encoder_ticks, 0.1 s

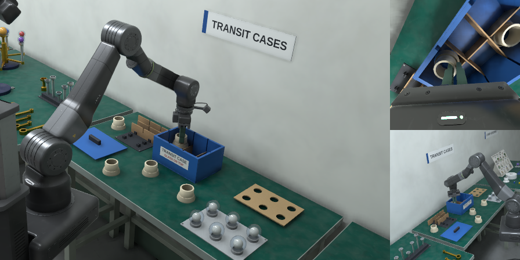R joints 16 49 69 0 62 47, 606 -224 886, 0 0 -100, -89 -45 0, 6. Torso joints 428. Base. Camera -908 -827 1729, 84 31 -44, 39 -91 11
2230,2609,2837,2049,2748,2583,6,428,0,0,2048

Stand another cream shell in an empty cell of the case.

2230,2630,2845,2049,2719,2584,4,428,0,0,2048
